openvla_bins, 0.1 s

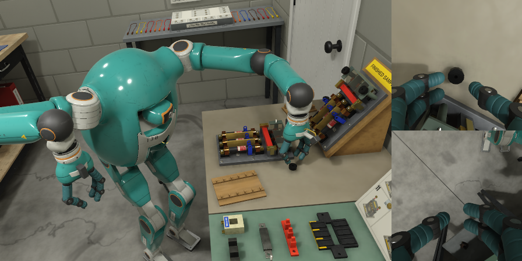R -278 177 830, 11 80 59, 63 -51 59, 17, tips 0 -17 145, 12 16 146, -12 16 147. L 319 87 1044, 10 80 60, -86 37 -35, 30, tips 0 24 145, 12 -23 146, -12 -23 146. Base. Camera 772, -11 -80 -59

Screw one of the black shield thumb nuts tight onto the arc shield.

128 128 128 128 128 128 33 128 128 128 128 128 128 128 128 128 128 128 128 127 128 128 68 128 128 128 128 128 128 128 128 128 128 128 128
